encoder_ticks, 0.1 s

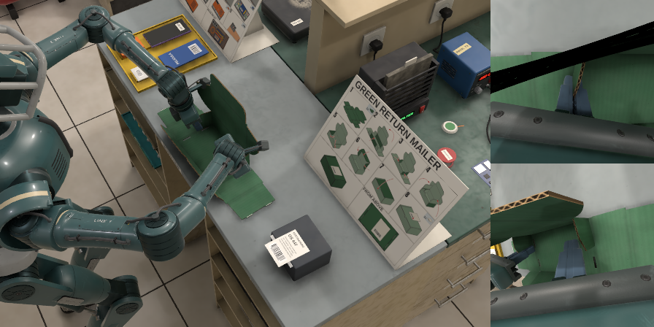R joints 107 38 -118 88 120 -42 29, 570 -109 946, 26 50 -82, 20 -86 -46, 0. L joints 90 28 -98 95 74 -75 70, 525 92 877, 28 -1 -96, -1 -100 1, 2. Torso joints 350. Base. Camera 247 -1022 2278, 21 54 -82, 93 -38 -1
3270,2475,708,3046,3414,1571,2375,0,3068,2371,928,3129,2887,1196,2840,2,350,0,0,2048

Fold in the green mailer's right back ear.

3268,2472,710,3040,3416,1569,2372,0,3057,2369,920,3119,2887,1201,2835,0,350,0,0,2048
